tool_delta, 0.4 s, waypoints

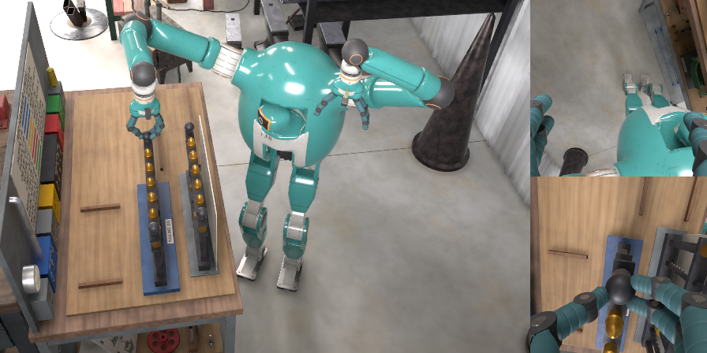R -296 1290 1350, -6 100 1, 93 5 36, 17, tips 0 -17 143, 12 19 145, -12 15 144. L 295 1170 1332, 0 100 0, -96 0 28, 126, tips 0 75 145, 12 -74 147, -12 -74 147. Base. Camera 2446, 4 73 68, 100 -6 0

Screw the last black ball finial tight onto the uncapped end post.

R504499508496505597484t500517493i500486496m500489496 L501501500500500500500 B501501500
